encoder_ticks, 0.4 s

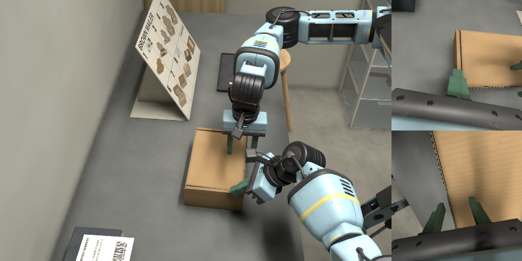R joints 111 17 -89 89 84 -89 -13, 512 -40 79, 0 0 -100, 100 -8 0, 50. L joints 96 42 -82 121 36 -72 65, 538 109 85, 63 -22 -74, -32 -95 1, 0. Torso joints 399. Base. Camera 638 799 901, 0 -74 -67, -100 0 1
3310,2245,1037,3065,3001,1031,1899,50,3135,2521,1113,3428,2452,1232,2791,0,399,0,0,2048

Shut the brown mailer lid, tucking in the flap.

3348,2249,1063,3042,3038,994,1955,50,3196,2534,1117,3425,2485,1202,2693,0,398,0,0,2048
